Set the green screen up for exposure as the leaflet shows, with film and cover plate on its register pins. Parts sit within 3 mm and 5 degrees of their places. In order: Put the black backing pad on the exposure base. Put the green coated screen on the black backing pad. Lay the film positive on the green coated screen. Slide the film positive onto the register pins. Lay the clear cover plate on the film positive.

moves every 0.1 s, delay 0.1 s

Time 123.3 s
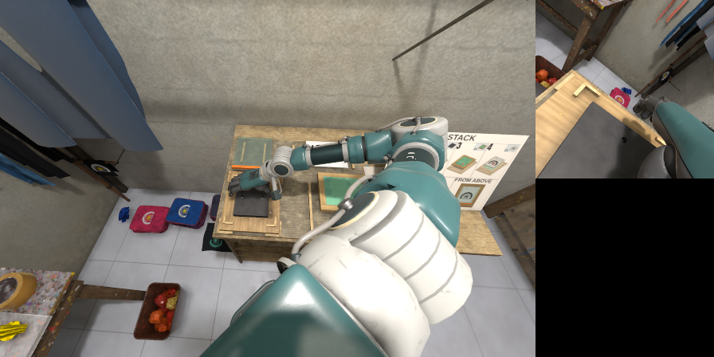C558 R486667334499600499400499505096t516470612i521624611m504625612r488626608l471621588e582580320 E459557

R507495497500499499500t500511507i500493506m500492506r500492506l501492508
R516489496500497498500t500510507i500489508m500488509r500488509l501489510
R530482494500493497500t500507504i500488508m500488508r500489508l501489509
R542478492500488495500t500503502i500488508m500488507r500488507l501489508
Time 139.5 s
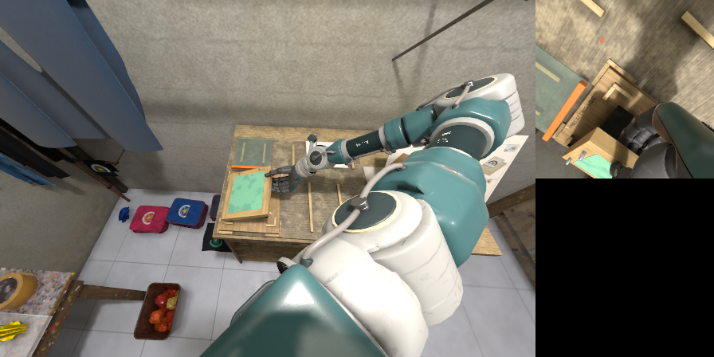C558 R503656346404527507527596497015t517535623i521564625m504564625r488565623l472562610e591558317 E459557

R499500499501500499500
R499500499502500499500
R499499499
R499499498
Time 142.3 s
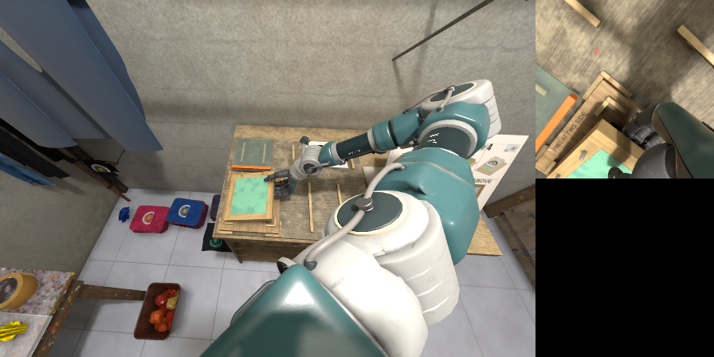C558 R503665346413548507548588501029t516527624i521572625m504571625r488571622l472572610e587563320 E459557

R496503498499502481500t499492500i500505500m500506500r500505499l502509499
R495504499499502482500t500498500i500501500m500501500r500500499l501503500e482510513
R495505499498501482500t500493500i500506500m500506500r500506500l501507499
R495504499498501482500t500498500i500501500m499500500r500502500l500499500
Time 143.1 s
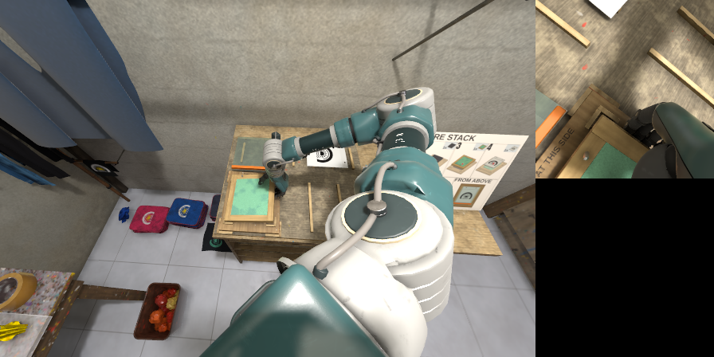C558 R501670346450586507586550497053t515514624i521583625m504580625r487581621l473584609e570573331 E459557

Rr500499500
Ri500499500l499498501
Ri500498500
hold
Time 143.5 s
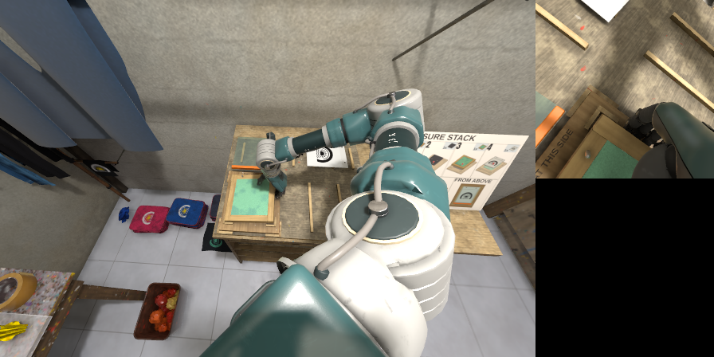C558 R501670346452588507588548497054t515513624i521584625m504580625r487581621l472584609e569573331 E459557

R499500499500500498500
R500501498500500495500i500498500l500498500
R501501498500501493500
R503501498500501494500
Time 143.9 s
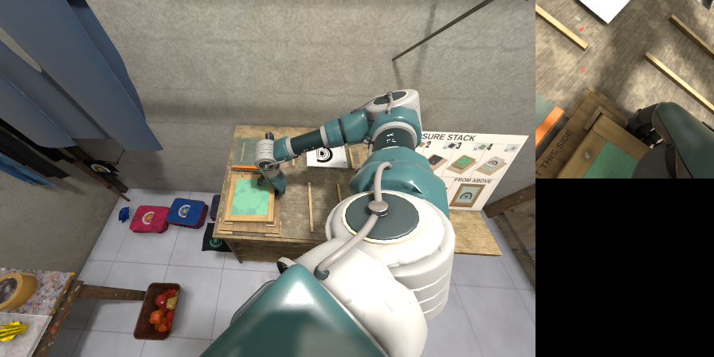C558 R502671346456590506590544497053t515513624i521583625m504580625r487581621l472583609e567574332 E459557

R505500499
R506499499500500499500l500501500
R506498498
R504496498i500499500
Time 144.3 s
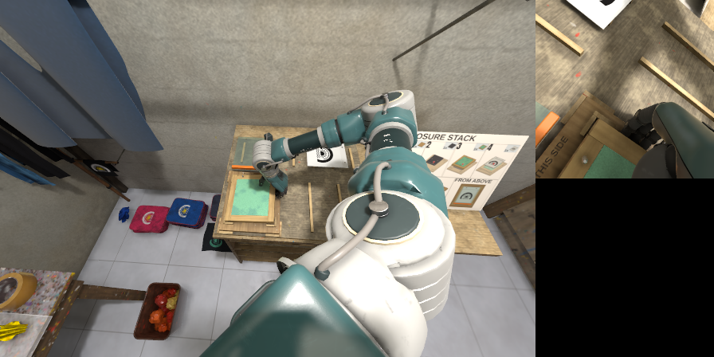C558 R504671346460591506592540496053t515513624i521582625m504581625r487581621l472583609e567574332 E459557

R503493499
R502490499i500499500
R501487498i500499500
R501485498
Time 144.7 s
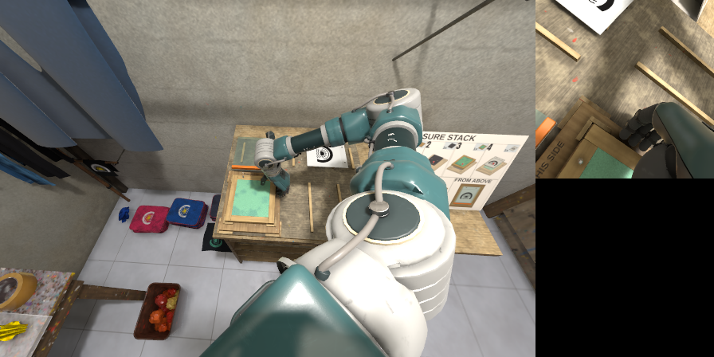C558 R505668346460592506592540496053t515513624i521581625m504581625r487581621l472583609e569572331 E459557

R501485498t500499500i500501500m500501500r500501500l500501500
R500488499i500501500
R499492499
hold
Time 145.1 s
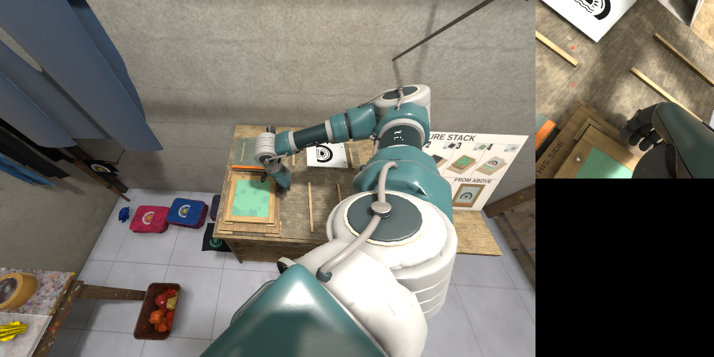C558 R505662346460592506592540496054t515512624i521581625m504581625r487581621l472584609e571570331 E459557

hold
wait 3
R502500499
R503500499
R502500499
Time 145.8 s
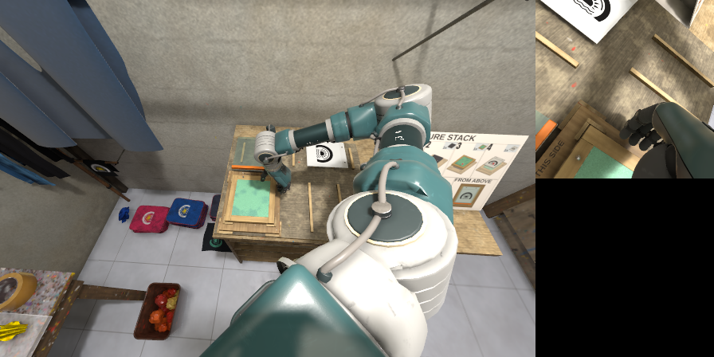C558 R506662346460592506592540496054t515512624i521581625m504581625r487581621l472584609e572570330 E459557

hold
hold
R505494502t500498500i500502500m500502500r500502500l500502500
R513486507500500499500
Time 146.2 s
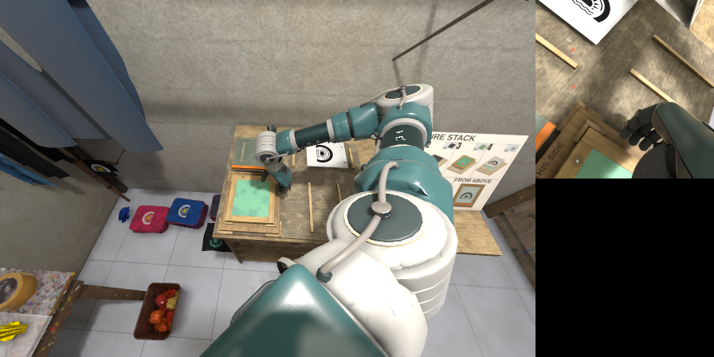C558 R507661347460592506592540496055t515512624i521582625m504582625r487582621l472585609e573569330 E459557

R525478514501500498500r500502500
R535473519
R541476523501500498500
R544484525
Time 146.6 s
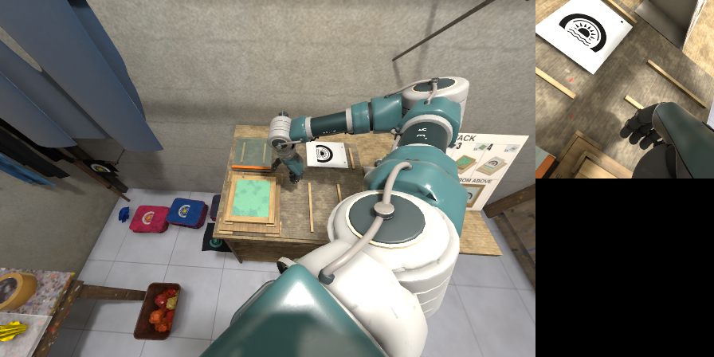C558 R521652355463592507593538496058t515511624i521583625m504583625r487584621l472586609e582562324 E459557

R545493527501500498500
R546497527501500497500
R546499527501500497500
R546500527501500498500
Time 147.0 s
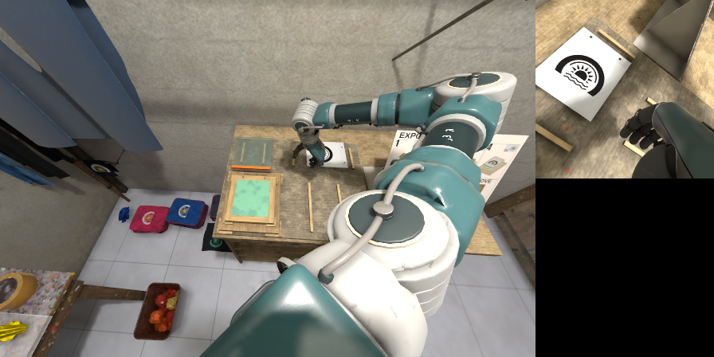C558 R541650367466594508594535497058t515511624i521583625m504583625r487584621l472586609e589557318 E459557

R547500526501501498500
R547500526501501497500
R546502527
R545505526501500498500
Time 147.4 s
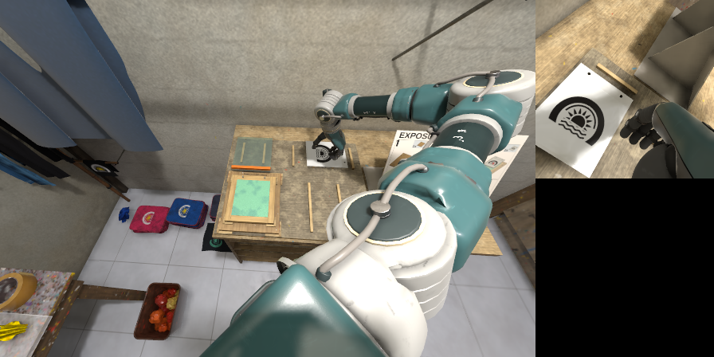C558 R561651379468594508595532496058t515511624i521583625m504583625r487584621l472586609e592555316 E459557

R543511524501500498500
R539517522501500498500
R535521520
R529523517
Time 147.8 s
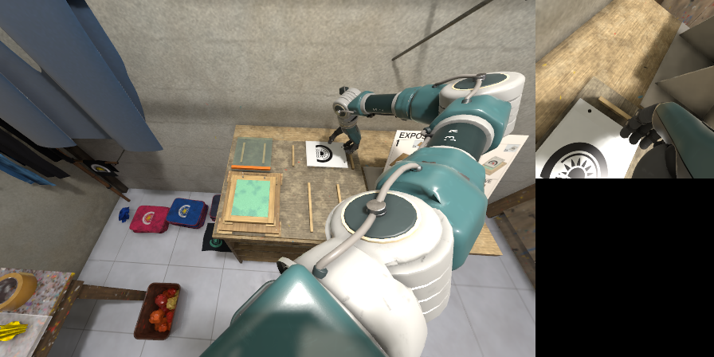C558 R579658390470595509595530497058t515511624i521583625m504583625r487584621l472586609e589558319 E459557

R522524512501500499500
R516522508e484515512
R509515504e487510509
R503506502
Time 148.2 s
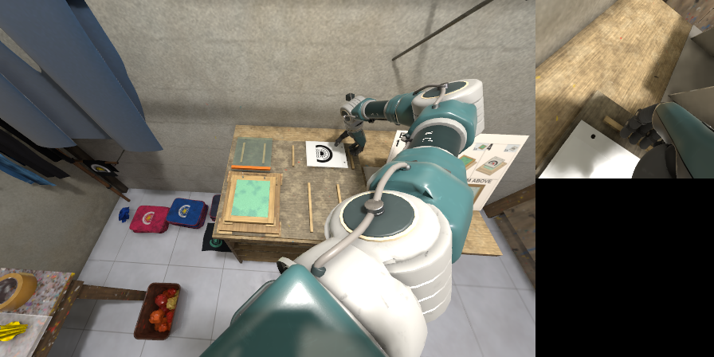C558 R586667394470595509595530497058t515511624i521583625m504583625r487584621l472586609e583564323 E459557

hold
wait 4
R499499498
hold
hold
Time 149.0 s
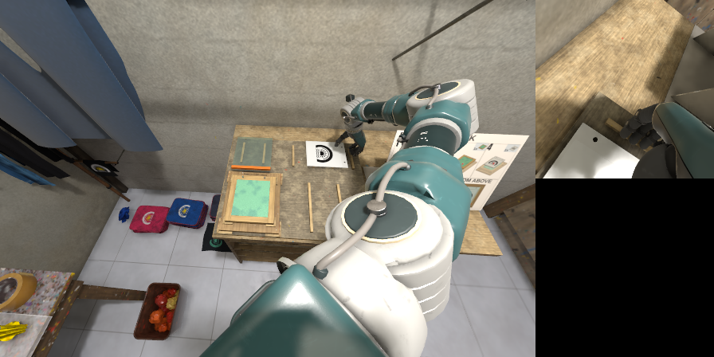C558 R586668394471595509595530497058t515511624i521583625m504583625r487584621l472586609e583564323 E459557

hold
R499503499
R498507499
R497509499
R497508499
R498507498
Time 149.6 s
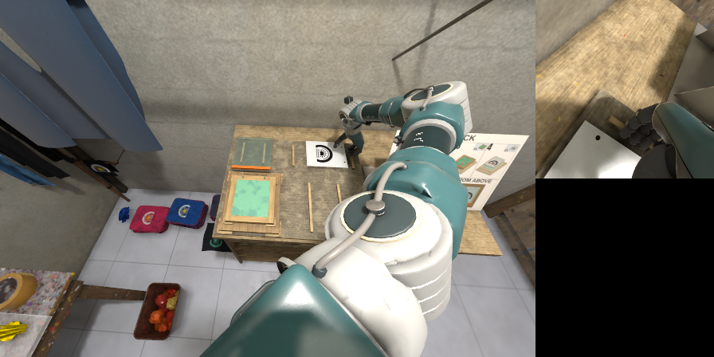C558 R586671395471595509595530497058t515511624i521583625m504583625r487584621l472586609e581566324 E459557

R497506498
R494503498501501501500
R490500499501500503500
R487498499500500504500
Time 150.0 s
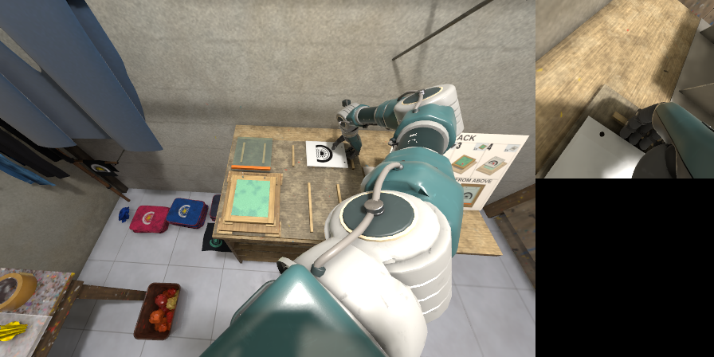C558 R584674395470595510595531496058t515511624i521583625m504583625r487584621l472586609e580568325 E459557

R487498499500500505500
R490498499
hold
hold
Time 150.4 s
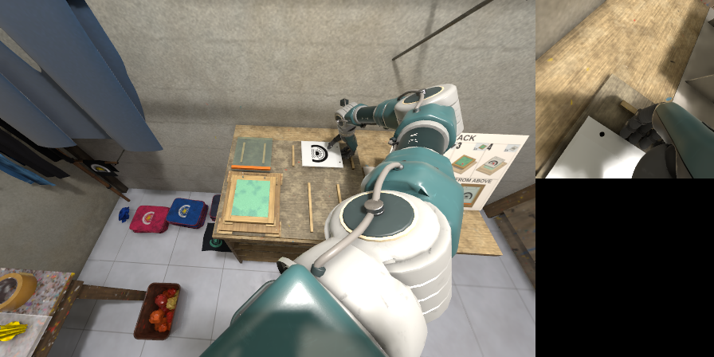C558 R579673395465593510593536497058t515511624i521583625m504584625r487584621l472586609e580567325 E459557

hold
R503497497
R505495496t500502500i500498500m500497500r500498500l500498500
R505493497t500505500m500499500l500497500
R504491498t500502500i500498500m500498500r500498500l500499500
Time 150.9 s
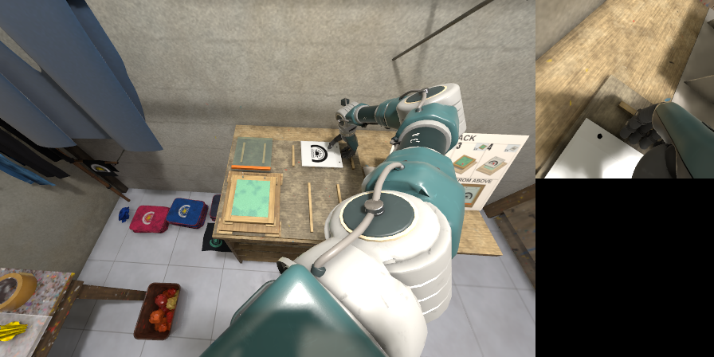C558 R581672395465593510593536497056t515511624i521582625m504582625r487583621l472585609e581566324 E459557

R502490498t500504500i500498500l500499500
R500488497t500502500i500497500m500497500r500497500l500498500
R497486497499502502500t500502500i500499500m500499500r500496500l500496500
R493485495499506505500t501508500i500496500m500497500r500495500l500495500
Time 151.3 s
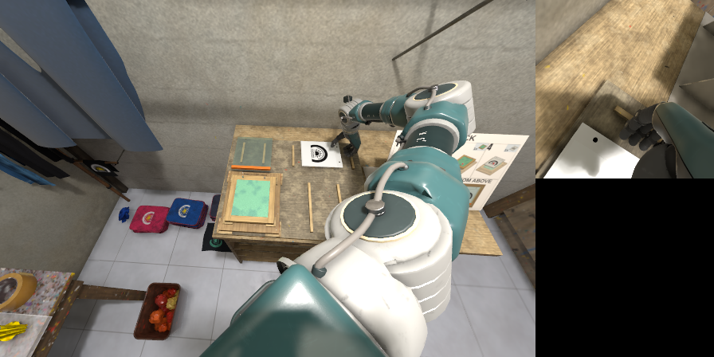C558 R582668394465593510593536496049t515515624i521579625m504580625r487580621l473582609e583564323 E459557

R487485492498512510500t500503500i500496500m500495500l500497500
R481486489498517515500t500507499i500495499m500497499l500498500
R478487487500518517500t499498500i500498500m500498500
R478488485502518518500m500499500
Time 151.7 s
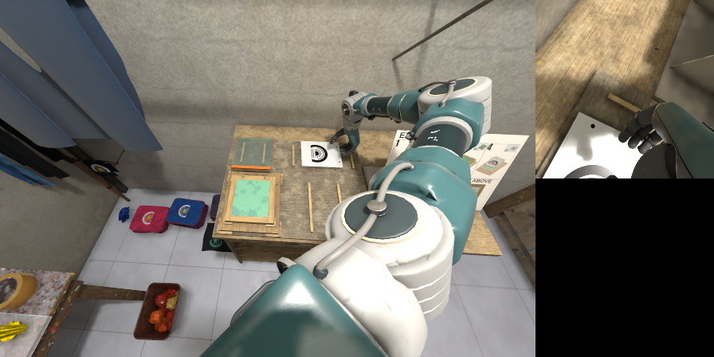C558 R574662392452586516583551478039t515521624i521575625m504576625r487576621l473578609e588559320 E459557

R478488484505517519500
R478488484508516519500t500499500
R479490484511515519500
R480492484512514519500
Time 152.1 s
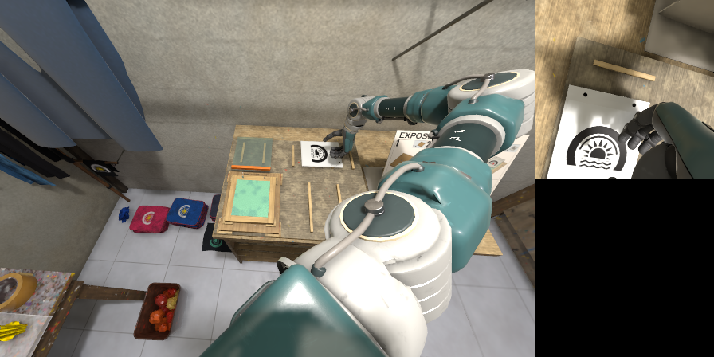C558 R564657387437568538559573465042t515518624i521575625m504575625r487576621l473578609e595552312 E459557

R485494484513513518500
R489496486514513517500
R494498488512512513500
R497499491509509509500
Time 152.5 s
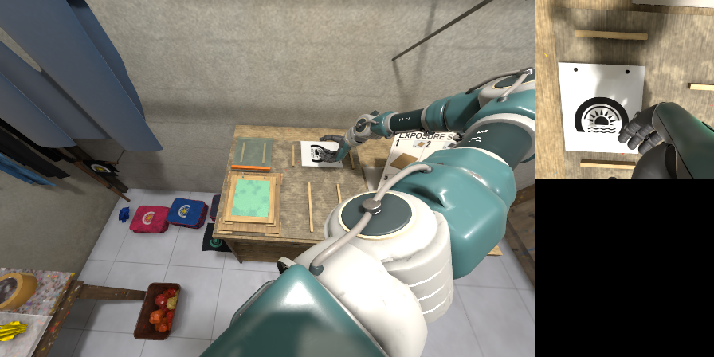C558 R558654382433541562530591472042t515518624i521575625m504575625r487576621l473578609e599548307 E459557

R498499493508508507500
R496500493507509506500
R497500492504515503500
R498500491501521501500e494492507
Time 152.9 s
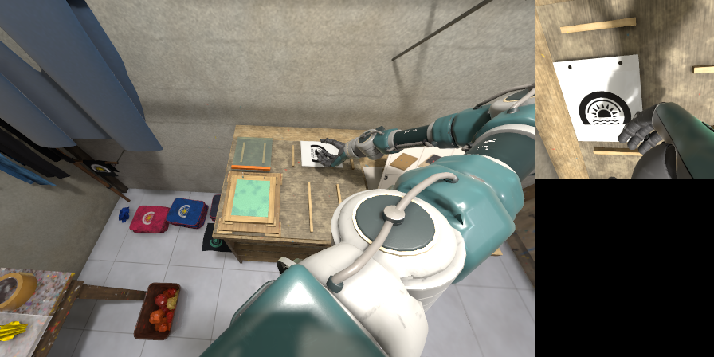C558 R557654380440527575518596479042t515518624i521575625m504575625r487576621l473578609e601551303 E459557

R501502491497525499500e491492512
R504503493494526497500e490494512
R507506493491524496500e489497514
R509509494488522495500
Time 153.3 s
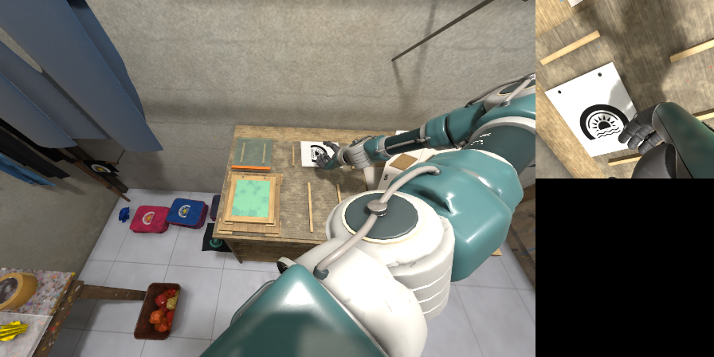C558 R560655377471533590512594469042t515518624i521575625m504575625r487576621l473578609e598548308 E459557

R509508497485518495500
R507509498483514495500
R505509499481512494500
R502511499478512494500
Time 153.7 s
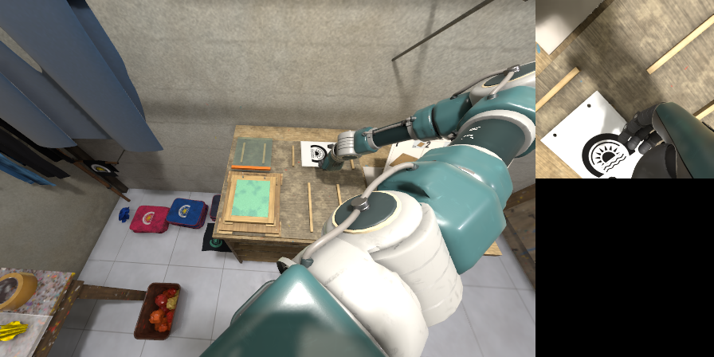C558 R565660376497554584509584446042t515518624i521575625m504575625r487576621l473578609e595550313 E459557

R500512500477511494500
R498513501476510494500l500501500
R497511500480508495500t500503500i500498500r500499500l500499500
R497506499488505497500t501507500i500496500m500498500
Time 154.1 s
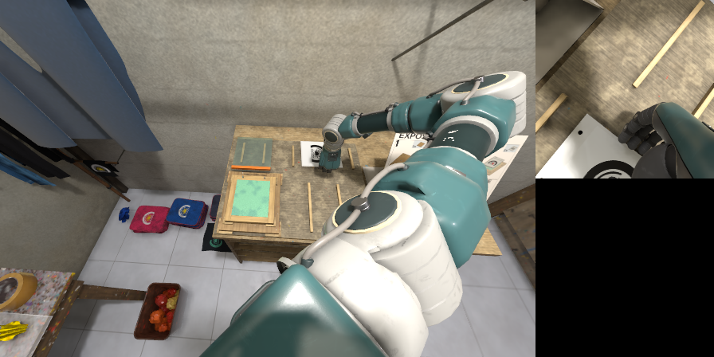C558 R566667376514579560506560420042t515518624i521575625m504575625r487576621l473578609e588561319 E459557

R500502499495503499500t500502500i500499500m500499500r500499500
R501500498t500498500i500501500
Ri500502500
hold
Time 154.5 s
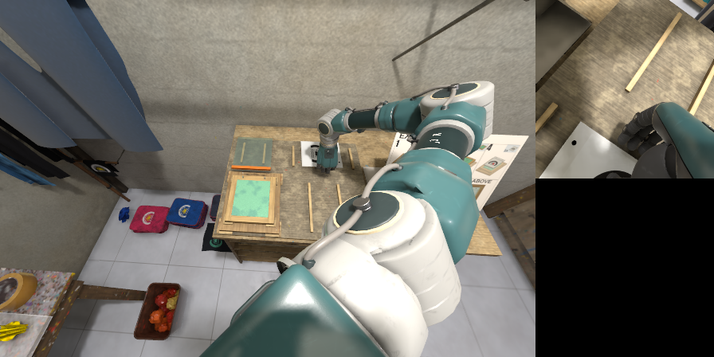C558 R566668376517583553504553415038t515521624i521573625m504574625r487575621l473577609e587563320 E459557

hold
hold
R497503500500500506500
R494508501500499511500
R495510501501499510500
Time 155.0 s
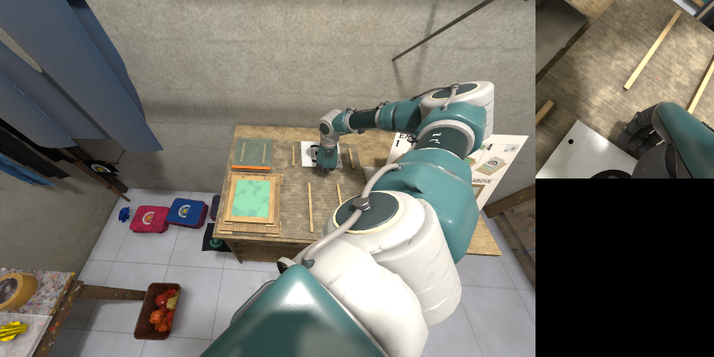C558 R565670376511584553500553415040t515519624i521574625m504574625r487575621l473577609e587563320 E459557

R496511501501500507500
R498509502
R499506504500500501500
R500502507
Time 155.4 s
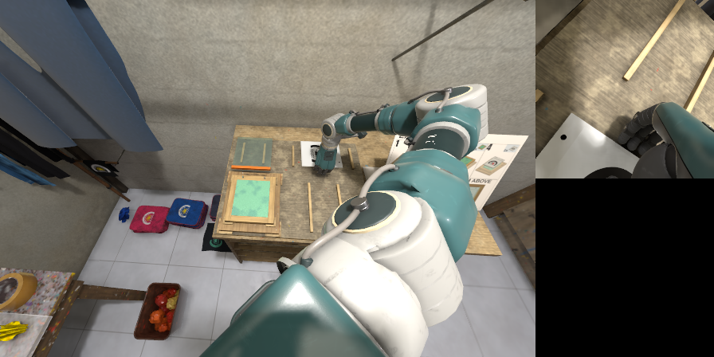C558 R563674378505584553496554416040t515519624i521574625m504574625r487575621l473577609e586565321 E459557

R500500510
R501499515
R501499517501500500500
R501499514503500500500
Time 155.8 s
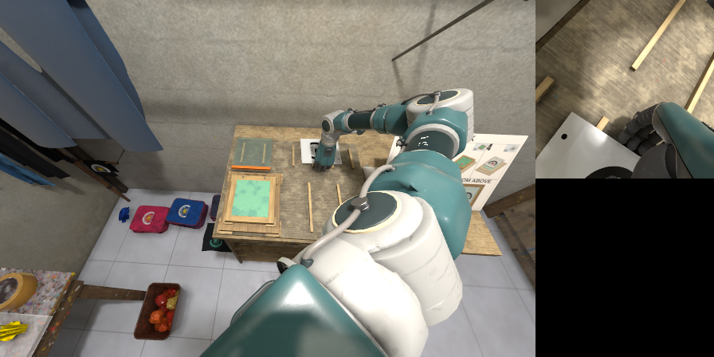C558 R564674385505584554496554416040t515519624i521574625m504574625r487575621l473577609e583568323 E459557

R501498510505500500500
R500497506506500500500
R500497505506500499500
R500498504505500499500
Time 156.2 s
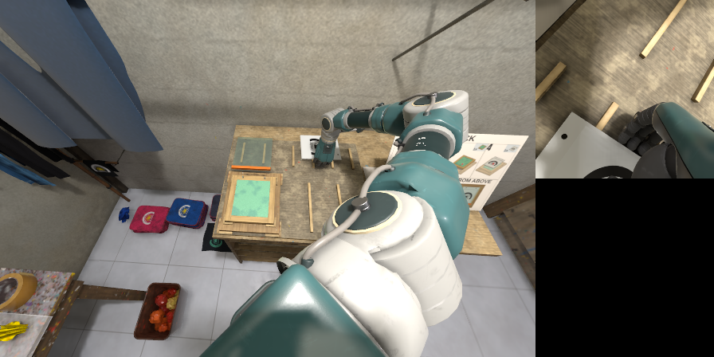C558 R564674389505580560496560420040t515519624i521574625m504574625r487575621l473577609e583568323 E459557

R500499503
R500499501501500500500
hold
hold
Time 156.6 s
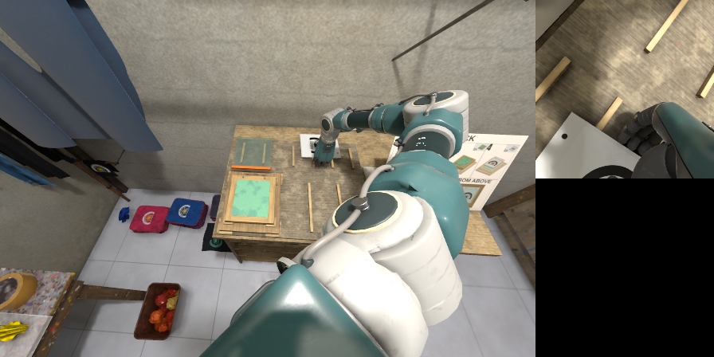C558 R564674390506578562497562422040t515519624i521574625m504574625r487575621l473577609e583568323 E459557

hold
R500498497
R500497495
R500497495
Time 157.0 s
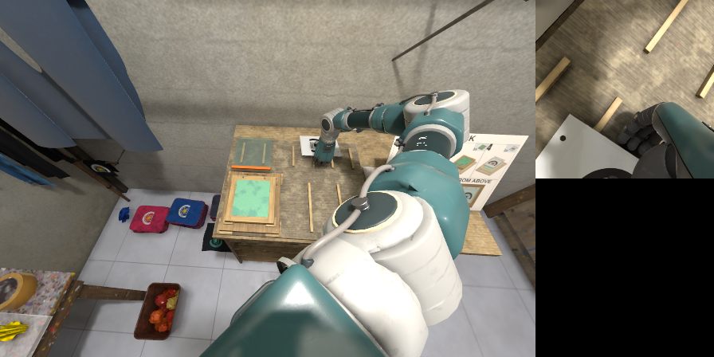C558 R564673390506578562497562422040t515519624i521574625m504574625r487575621l473577609e583568322 E459557

R499496496
R499494496
R498493496t500502500i500497500m500498500r500497500l500498500
R494493495501503500500t500503500i500498500m500499500l500497500
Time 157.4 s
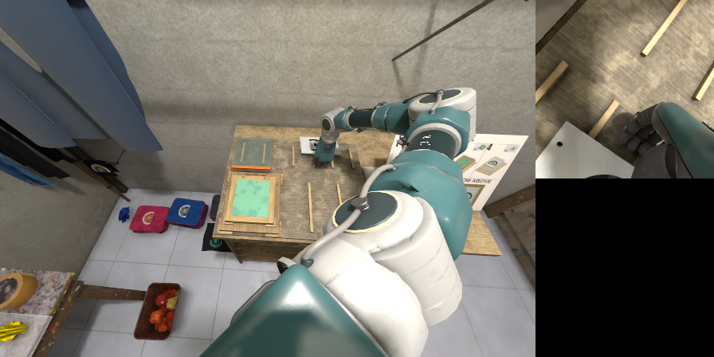C558 R564671388506578562497562422039t515519624i521573625m504574625r487574621l473577609e585566322 E459557

R489494494501507500500t501509499i500495499m500498500
R484496494501512499500t500501500i500499500m500499500
R481497496501516499500t500505499i500496499m500498499
R479498497501518499500t499497500i500501500m500499500
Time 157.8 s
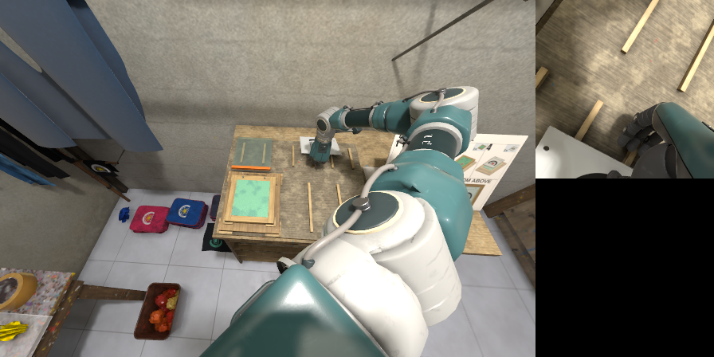C558 R558670387517577561485563424031t515524624i521570625m504572625r487572621l473574609e583567322 E459557

R478499497501518499500t500499500i500500501m500498500r500498500l500498500
R477500497500518498500t500501500i500500501m500500501
R476501498500517498500t500500501i500499500m500499500
R475503499501517499500t500502500i500498499
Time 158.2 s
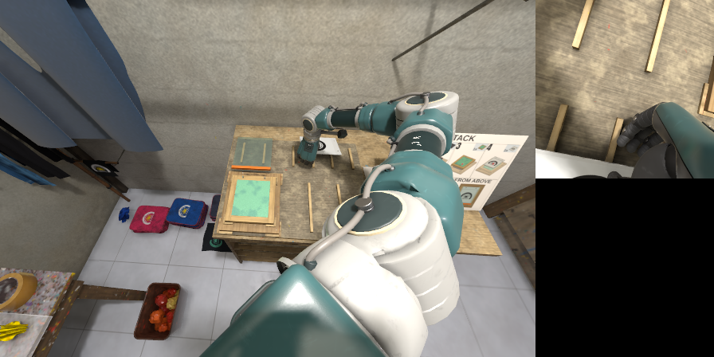C558 R549670386534576555467564431030t515525624i521569626m504571625r487570621l473573609e578571326 E459557

R476503500501516499500t500504499i500497499m500498499l500499500
R483502499500510499500t500500501i500501500m500499500
R492501499500505500500t500498501
hold
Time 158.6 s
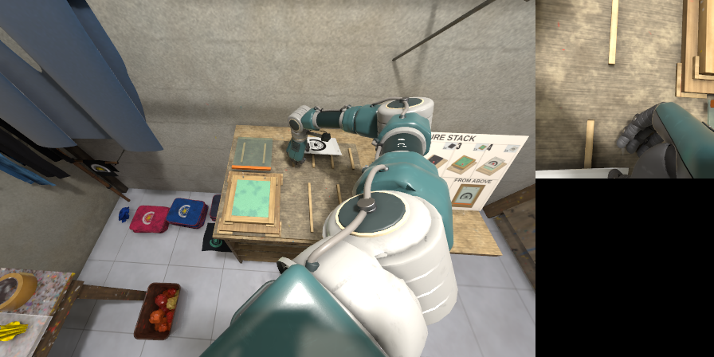C558 R542671386544576549457565438029t515525625i521569625m504569625r487570621l473572609e573575328 E459557

R500499498
hold
hold
R505500501501501500500
R511501503502502500500
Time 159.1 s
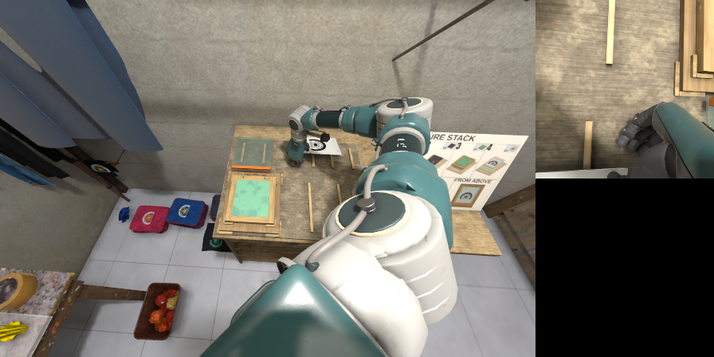C558 R542671387544576549456565438030t515524625i521569625m504569625r487570621l473572609e573575328 E459557

R514503505502502499500
R513505505502501499500
R509506505503500498500
R506505505503500498500t500503499i500498500m500498500r500498500l500497500
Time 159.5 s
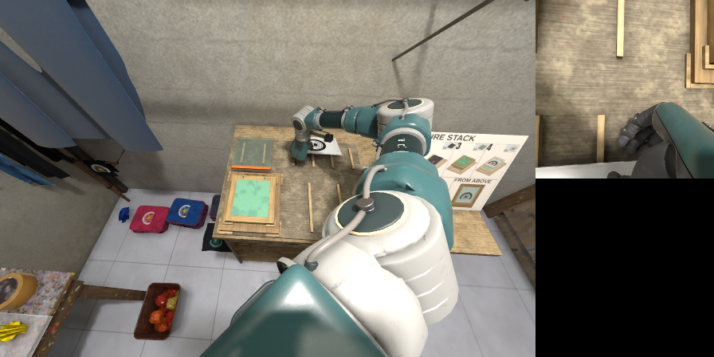C558 R548673389546574550456568441030t515524625i521569625m504569625r487570621l473572609e573576327 E459557

R503504506502500498500t500504499i500499500m500500501r500497500
R502503507502500497500t500509498i500497499m500499499
R501502507502499497500t500499500i500501500m499500500
R501501508502499498500t500503500i500498500m500498500r500497500l500497500
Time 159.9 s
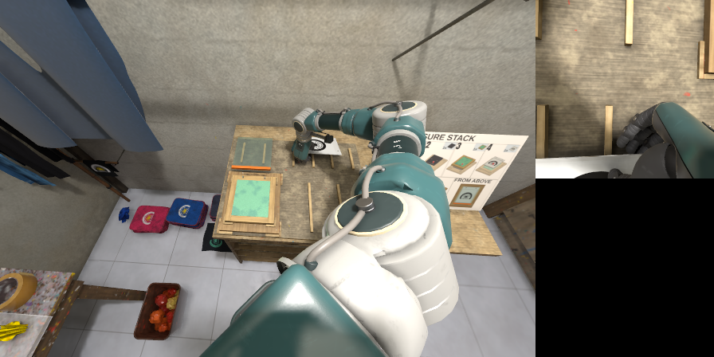C558 R549675393548570552458571443022t515530623i521567625m504568625r488568621l473569609e571578328 E459557

R500501508501500499500t501508498i500495499m500497500
R500501508501500499500t502517495i500490498m500496499
R500501504t502517495i500490498m500495499
Rt501510497
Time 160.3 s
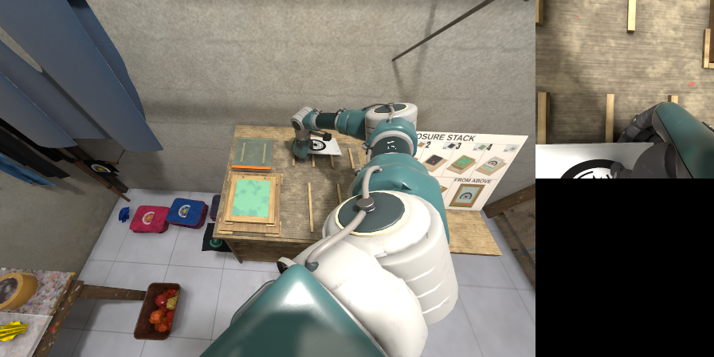C558 R550676397549569554460572444006t517541620i521560623m504563624r488565621l473567609e568580329 E459557

R500499499t500503500m500497500r500495500l500495500
Rt498485505i500507502m500501502r500498500l500497500
Rm500498501r500495500l500494500
Ri500506502m500497501r500501500l500494500
